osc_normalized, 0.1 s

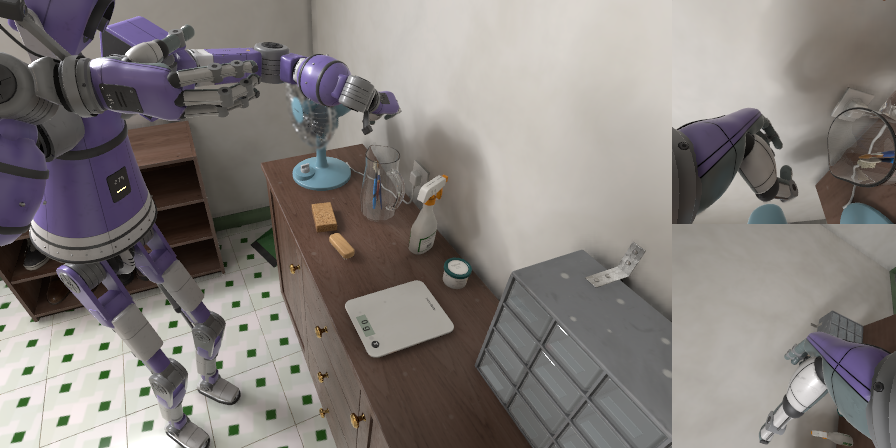R 446 -83 660, 30 95 13, 94 -27 -20, 96, tips 15 -12 123, 21 106 124, 4 106 125, -13 107 122. L 449 562 287, -39 52 -76, -68 -72 -15, 17, tips 17 -25 106, 17 -69 108, 7 -43 74, -10 -41 66. Camera 789 -493 820, -31 70 -64, 91 41 0

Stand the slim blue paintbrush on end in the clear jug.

[0.000, 0.000, 0.000, 0.000, 0.000, 0.000, -1.00, 0.000, 0.000, 0.000, 0.000, 0.000, 0.000, 0.000, 0.000, 0.000, 0.000, 0.000, 0.000, -0.045, 0.059, 0.033, -0.006, -0.031, -0.001, 0.64, 0.000, 0.000, 0.000, 0.000, 0.000, 0.000, 0.000, 0.000, 0.000, 0.000, 0.000, 0.000]
